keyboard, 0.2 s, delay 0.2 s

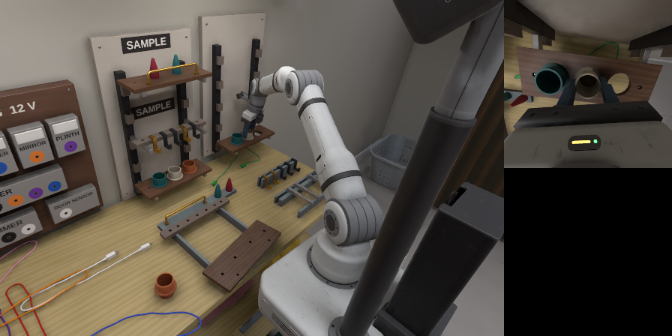R 30 645 1248, -16 98 11, 52 -1 85, 45. Base. Camera 793, 4 55 83, 100 -8 0

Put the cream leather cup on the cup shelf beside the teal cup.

> z15
